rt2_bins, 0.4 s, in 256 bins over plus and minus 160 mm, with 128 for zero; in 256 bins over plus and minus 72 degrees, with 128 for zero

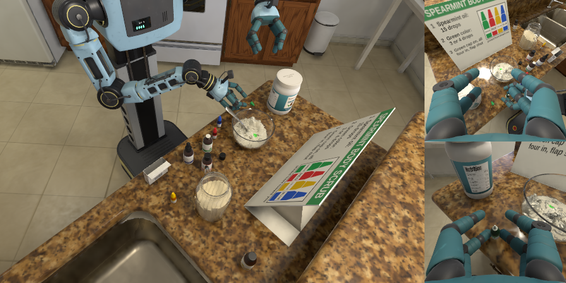R 475 144 971, 60 60 -53, 71 -71 0, 32, tips 19 -24 131, 19 24 131, -19 14 128, -19 -14 128. L 491 200 1193, 66 -39 -64, -50 -87 0, 52, tips 19 34 131, 19 -34 131, -19 -33 131, -19 33 131. Base. Camera 927 -445 1681, -42 43 -80, 64 76 7

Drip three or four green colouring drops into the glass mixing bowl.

0 128 128 121 128 128 128 183 128 128 128 128 128 128 128 128 128 128 128 128 128 128 128 128 128 128 137 128 128 128 128 128 128 128 128 128 128 128 128 128 128 128
